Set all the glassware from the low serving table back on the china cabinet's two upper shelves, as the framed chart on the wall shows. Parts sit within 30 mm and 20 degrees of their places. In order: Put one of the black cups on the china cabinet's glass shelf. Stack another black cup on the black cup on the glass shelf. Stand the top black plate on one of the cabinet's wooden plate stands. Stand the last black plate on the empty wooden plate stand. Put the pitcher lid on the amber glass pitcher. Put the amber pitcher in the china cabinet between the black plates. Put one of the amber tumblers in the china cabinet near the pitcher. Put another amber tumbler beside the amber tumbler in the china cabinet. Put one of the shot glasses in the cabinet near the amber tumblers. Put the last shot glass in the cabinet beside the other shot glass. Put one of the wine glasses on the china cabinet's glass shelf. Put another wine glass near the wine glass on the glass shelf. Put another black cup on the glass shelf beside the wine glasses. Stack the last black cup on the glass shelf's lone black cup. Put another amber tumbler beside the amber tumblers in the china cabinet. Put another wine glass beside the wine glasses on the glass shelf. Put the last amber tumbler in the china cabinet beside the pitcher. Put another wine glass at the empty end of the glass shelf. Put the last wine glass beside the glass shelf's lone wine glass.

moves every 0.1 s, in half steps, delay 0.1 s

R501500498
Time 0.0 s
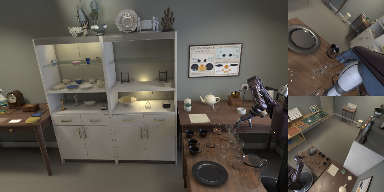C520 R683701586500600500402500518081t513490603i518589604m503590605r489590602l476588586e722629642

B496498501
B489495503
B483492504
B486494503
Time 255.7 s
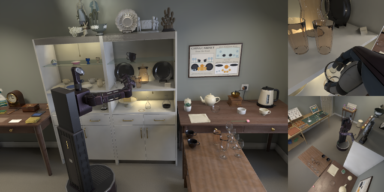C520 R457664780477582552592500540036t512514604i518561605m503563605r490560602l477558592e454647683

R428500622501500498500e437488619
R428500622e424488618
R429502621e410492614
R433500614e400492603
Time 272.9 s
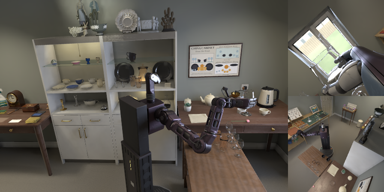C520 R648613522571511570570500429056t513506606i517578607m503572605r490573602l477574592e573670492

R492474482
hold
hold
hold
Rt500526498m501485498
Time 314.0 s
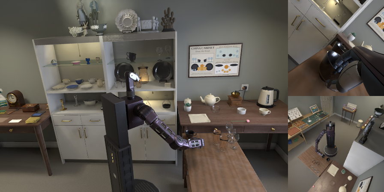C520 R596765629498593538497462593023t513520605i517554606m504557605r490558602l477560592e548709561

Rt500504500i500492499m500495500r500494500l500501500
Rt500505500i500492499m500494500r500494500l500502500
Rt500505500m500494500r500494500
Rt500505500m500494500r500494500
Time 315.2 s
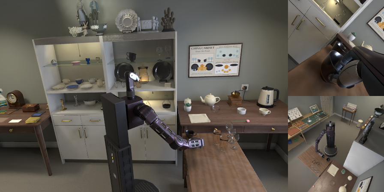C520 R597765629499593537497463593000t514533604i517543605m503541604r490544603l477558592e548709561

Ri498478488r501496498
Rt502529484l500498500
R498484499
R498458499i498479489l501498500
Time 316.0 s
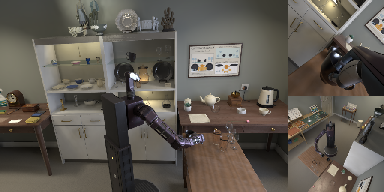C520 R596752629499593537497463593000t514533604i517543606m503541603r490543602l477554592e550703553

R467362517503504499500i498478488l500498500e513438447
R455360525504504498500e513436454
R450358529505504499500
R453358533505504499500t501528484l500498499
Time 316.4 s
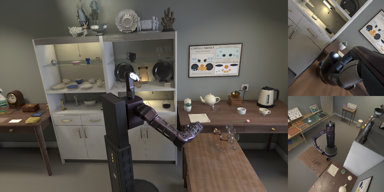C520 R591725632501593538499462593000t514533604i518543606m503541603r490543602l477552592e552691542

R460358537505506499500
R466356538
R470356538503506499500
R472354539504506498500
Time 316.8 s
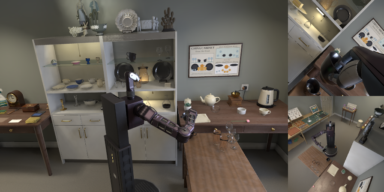C520 R583697639504592540501460592000t514533604i518543606m503540603r490543602l477551591e557680541

R468358539504506498500
R460358537505504499500
R449362531504504498500
R438364526504504498500
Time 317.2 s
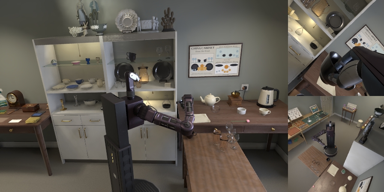C520 R577669646507591542505458591000t514533604i518543606m503540603r490543602l477551591e564673551

R428368523504506498500t500528485i497477488r500497499l501499500e525412547
R416372520
R412382515504504498500e503378518
R410396512504504498500e489372503
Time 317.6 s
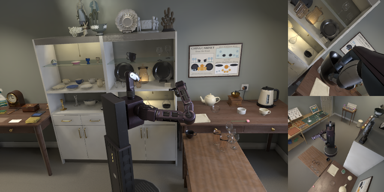C520 R564642651510590543507456590000t514532604i518543606m503540603r490543602l477551591e570657562

R423414505504506498500e480386495
R438436503e481420500
R463460504t500529485r500496498l499500500e487450499
R484482504502500501500
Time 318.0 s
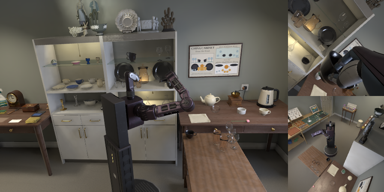C520 R549625652512589544509455589000t514532604i518542606m503540603r490543602l478551591e567635563

R495494501
hold
hold
hold
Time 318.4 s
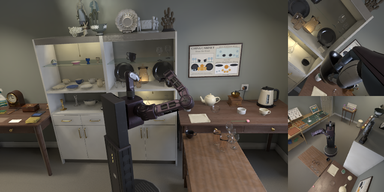C520 R547623653512589544510454588000t514532604i518542605m503540603r489543602l477552591e566632563

hold
R496500502
hold
hold
Rt499529484m501496498l500499500
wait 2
R496496502
R496486502e499488497
R497472501e499474497
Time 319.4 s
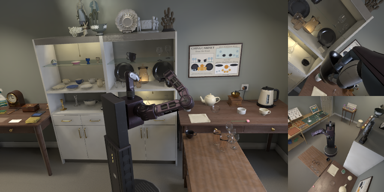C520 R547623653512589545510454588000t514532604i518542605m503540604r489543602l477551592e567632564

R497458501e499460497
R497446501e500452500
R497440501e499448502
R497444501e500450500
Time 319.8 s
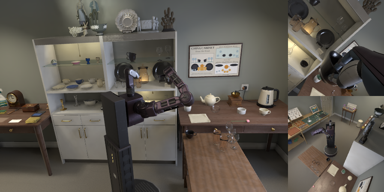C520 R547615653512589545510454588000t514532604i518542605m503540604r489543602l477551592e566625564

R496450502e498452499
R496456502e499456497
R497456501t498529485i497477487m500497499e499458497
R497456501e501458498
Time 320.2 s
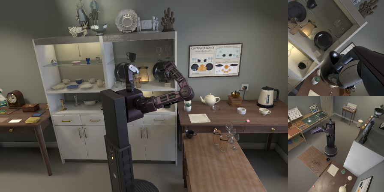C520 R547605653512589545510454588000t514532604i518542605m503540604r489543602l477551592e566615564

R497452501e501456498
R496454502m501496498e501454498
R496452502e499452497
R497454501e499454497
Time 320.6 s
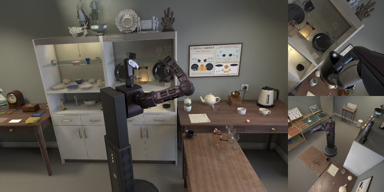C520 R547596653512589545510454588000t513531604i518542605m503540604r489543602l477551592e566606564

R497458501m500498498l499499500e500458496
R497470501e501466494
R497484501
hold
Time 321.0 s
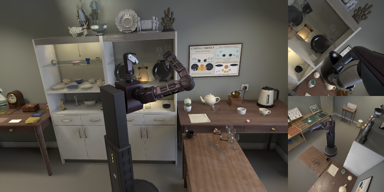C520 R547588653512589545510454588000t513531604i518542605m504540604r489543602l476551592e566597564

hold
hold
R496496502
hold
B501502502
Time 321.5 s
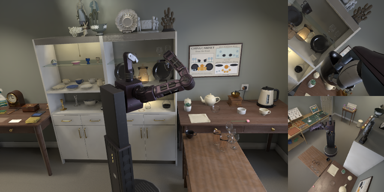C520 R547588653512589545510454588000t513531604i518542605m504540603r489543602l476551592e566596563

B506508509
B513518521
Rl500498500 B519528533
B525538544
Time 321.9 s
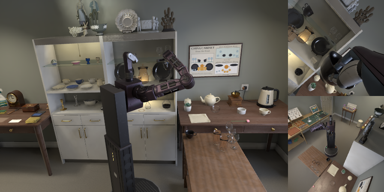C520 R545587661510588546506454588000t513531604i518542605m504540603r489543602l476551592e568596571

B530546552
B534552559
B535553561
B535554562
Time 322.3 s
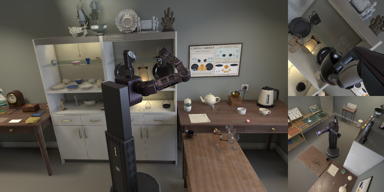C520 R534588700503589546492454589000t513531604i518542605m504540603r489543602l477551592e571596610

B533551559
B530547554
B526540546
B521532537
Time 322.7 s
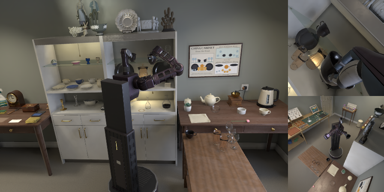C520 R515588737495589545477455586000t513531604i518542605m504540603r489543602l477551592e567596655

B515522526
B507510513
hold
hold
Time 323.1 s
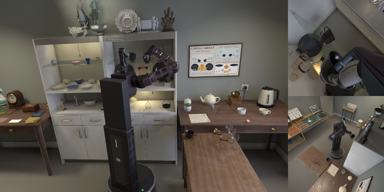C520 R506588750492589545471455584000t513531604i518542605m504540603r489543602l477551592e562596676

Ri498476486m500498499r501496498l500497499
hold
hold
hold
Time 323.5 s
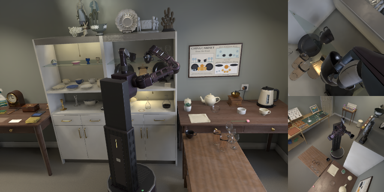C520 R507588748492589545472454584000t513531604i517542605m503540603r489542602l477550591e562596676

hold
hold
R499498525
R501498561498500499500
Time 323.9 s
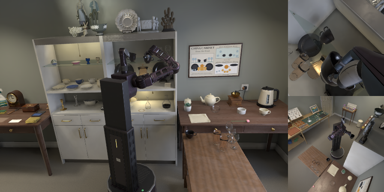C520 R507587749492589545472454584000t513531604i517542605m503540603r489542602l477550591e562596676

R504500600494500499500
R507500622495500497500
R510500636495500497500
R510498641495500497500
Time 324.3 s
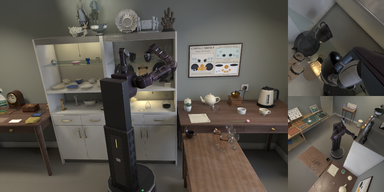C520 R509588769493590542471458586000t513531604i517542605m503540603r489542602l477550591e558596688

R510498641495500497500e439484592
R508498640495500497500
R508498628497502498500
R507502611497502498500
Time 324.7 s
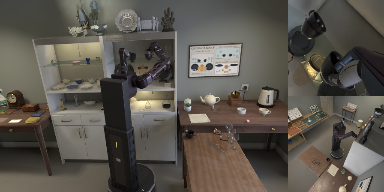C520 R511588797493593537470463588000t513531604i517542605m503540603r489542602l477550591e546593707

R504514572496502495500
R500524535496500495500
R499518509
hold
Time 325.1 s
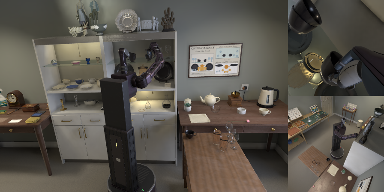C520 R512592810495594533469467589000t513531604i517542605m503540603r489542602l477550591e534592719

Rt498529485r501498499l500499500
hold
hold
hold
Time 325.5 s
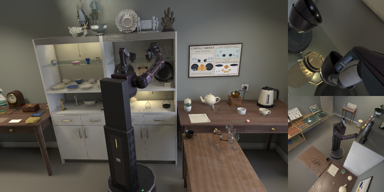C520 R513592810495594533469467589000t513531604i517542605m503540604r490543602l476550592e534593719

hold
R496498495
hold
hold
hold
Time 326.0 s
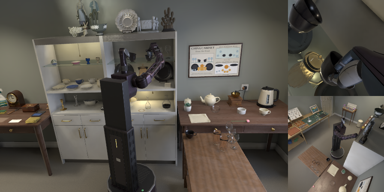C520 R513592809495594534469467589000t513531604i517542605m503541604r490543602l476550592e534593719

R496498500498500499500t498522490i499481490m500499500r500499499
R496496500t499508497i500493497r500499500l500499500
Rt500499500i500501500m500501500r500501500l500501500
Rt500497500i500503500m500503500r500503500l500503500
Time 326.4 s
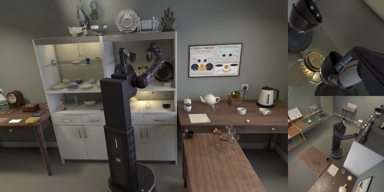C520 R513592809496594533469468589000t513531604i517542605m503541604r490543602l477551592e534593719

Rt499495500i500505500m500506500r500504500l499505500
R496496495502500501500t499486500i500518499m500513500r500517501l500510500
R500480484503500502500t499485499r500514500
R501466466506500501500t499491500i500512500m500512501
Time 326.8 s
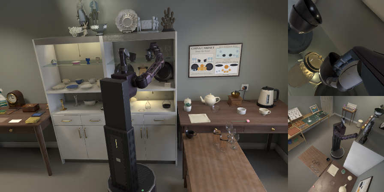C520 R512591809495594533469467589017t513522604i517553605m503550604r490553603l476558592e534593719

R497462433508500502500t500499500i500503500m500508501r500504499
R492472403506500501500t500503500m500505501l500501500
R489484380503500502500t500503500e573502420
R485494368e569500411
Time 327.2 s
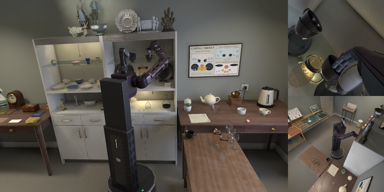C520 R512585795495592538470462588030t512518604i517560605m503559605r490560602l477561592e543592711

R484500374e557502415
R483502388500500500500e543490416
R484500416e529488431
R488500442e518490450
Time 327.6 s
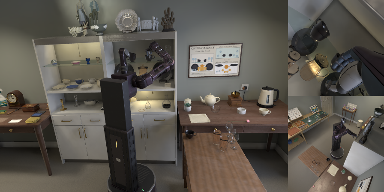C520 R510585771495592540471461587029t512518604i517560605m503559605r490560602l477562592e554592694

R492500470
hold
hold
R497500501
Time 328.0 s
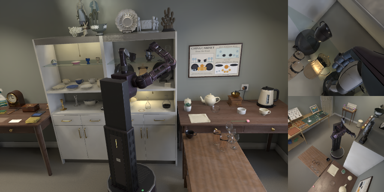C520 R509585766494592539471461587029t512519604i517560605m503559605r490560602l477562592e557590687

hold
B500499496
B499495486
B499490471
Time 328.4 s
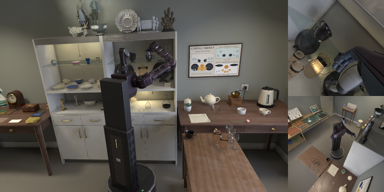C520 R510585765495592539471461588029t512519604i517560605m503559605r490560602l477562592e557590687

B498486456
B497482444
B497479435
B497477428
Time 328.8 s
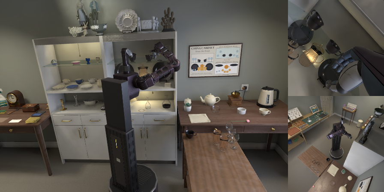C520 R528585751500592539484461591029t512519604i517560605m503559605r490560602l477562592e563590670

B496477426
B496477429
B496479434
B497482443
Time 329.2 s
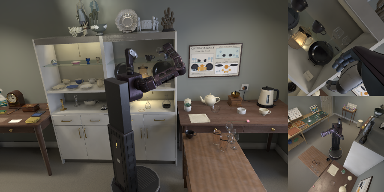C520 R552585725508592538503461592029t512519604i517560605m503559605r490560602l477562592e568590638

B498485455
B499490469
B499495484
hold
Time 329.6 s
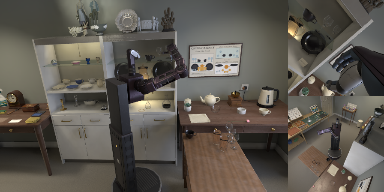C520 R562585707513592537514461591029t512519604i517560605m503559605r490560602l477562592e567590618

hold
hold
hold
hold
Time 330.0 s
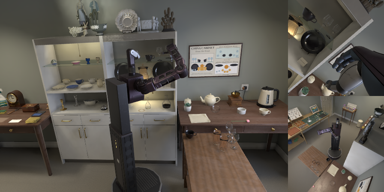C520 R562585708513592537514461591029t512519604i517560605m503559605r490560602l477562592e567590617

hold
hold
hold
hold
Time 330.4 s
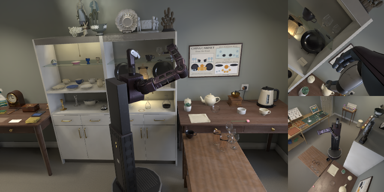C520 R562585708513592537514461591029t512519604i517560605m503559605r490560602l477562592e567590616

hold
R508524495500502500500m500501500r500501500
R518554490500506500500t500499500i500501500m500502500r500502500l500502500
R532588482500510500500
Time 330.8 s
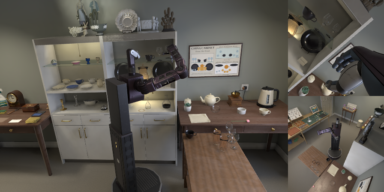C520 R563588707513592537515461591029t512519604i517560605m503560605r490560602l477562592e568591616

R542610476501512503500t500498500i500502500m500502500r500502500l500502500
R552626475501512503500
R558632476499512502500t500498500i500502500m500502500r500502500l500502500e501572443
R562634478499512502500
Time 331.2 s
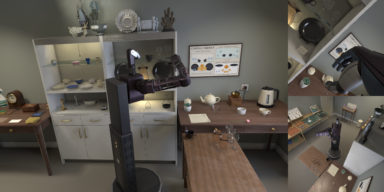C520 R573610702515592536523461589032t512517604i517562605m503562605r490563602l477564592e570604606

R563634479499512502500t500498500i500502500m500502500r500502500l500502500
R558634476500512500500
R551636472500512500500t500498500i500502500m500502500l500502500
R538640467502512501500m500501500r500501500
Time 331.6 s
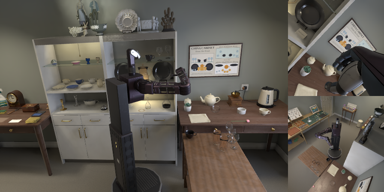C520 R585637698517592535531461587036t512515604i517564605m503564605r490565602l477566592e569618598

R527642462501512503500t501498500i500502500m500501500r500502500e478558459
R515642458499512502500m500501500l500501500e475554460
R507642453500512500500e471556462
R495640449500512500500e467558462
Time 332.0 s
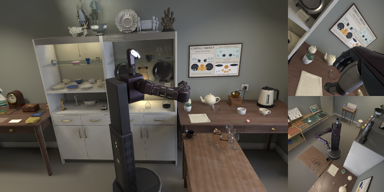C520 R591665690518592534538462584040t513513604i517566605m503565605r490566602l477568592e565630590

R484640444499512502500
R477636440499514502500
R474634441500514500500
R481636442500514500500
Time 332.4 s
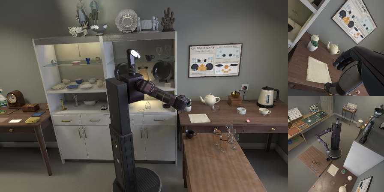C520 R588693678520592532546462580040t513513604i517566605m503566605r490566602l477568592e557642583

R488638446501514503500
R498640457501512503500
R504640470500512500500
R511632490498508499500
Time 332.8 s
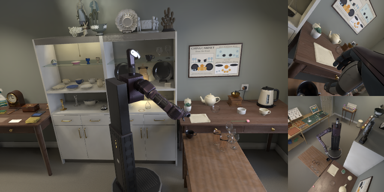C520 R587721668521592531553462576040t513513604i517566605m503566605r490566602l477568592e547657579

R515620506498506499500
R514594515
R509564517
R505532512
